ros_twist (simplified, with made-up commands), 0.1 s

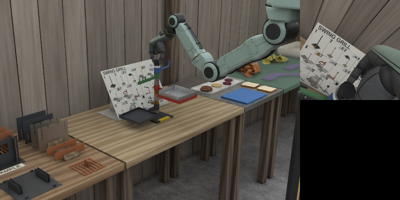R 796 -83 342, 1 2 -100, 99 -17 1, 20, tips 19 28 149, 21 80 150, 8 54 76, -13 52 67. Base. Camera -569 1681 887, 59 -74 -33, -78 -63 0

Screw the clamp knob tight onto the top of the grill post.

twist: {linear: {x: -0.004, y: -0.002, z: -0.001}, angular: {x: -0.03, y: -0.02, z: -1.55}}
gripper: {position: 0.005}
thumb: {thumb_x: 0.000, thumb_y: 0.000, thumb_z: 0.000}
index: {index_x: 0.000, index_y: 0.000, index_z: 0.000}
middle: {middle_x: 0.000, middle_y: 0.000, middle_z: 0.000}
ring: {ring_x: 0.000, ring_y: 0.000, ring_z: 0.000}
cmd_vel: {linear: {x: 0.000, y: 0.000}, angular: {z: 0.00}}
